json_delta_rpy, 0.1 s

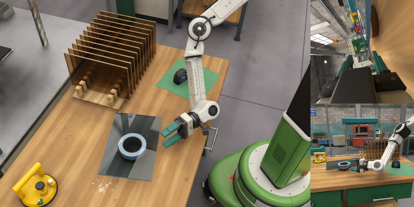R 75 597 79, -20 98 -9, -7 -11 -99, 60. Camera -563 939 1105, 60 -28 -75, -42 -91 0

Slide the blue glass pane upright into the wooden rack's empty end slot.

{"arm": {"position": {"x": -2.6, "y": 13.0, "z": -1.6}, "rotation": {"roll": 0.1, "pitch": 0.0, "yaw": -0.1}, "grip": 0.59}}
